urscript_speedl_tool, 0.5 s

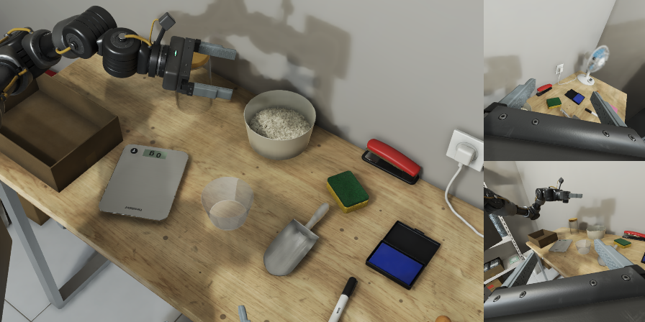R -71 926 486, -20 7 98, 98 -4 20, 110. L -39 835 974, 98 22 -5, -5 1 -100, 106. Camera 2080, -1 75 67, 100 1 0

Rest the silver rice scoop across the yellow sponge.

speedl(in_tool([0.000, 0.000, 0.000, 0.00, 0.00, 0.00]), a=5) # right
rq_move(0) # right
speedl(in_tool([-0.064, 0.059, 0.180, 0.43, -0.37, -0.21]), a=5) # left
rq_move(19) # left
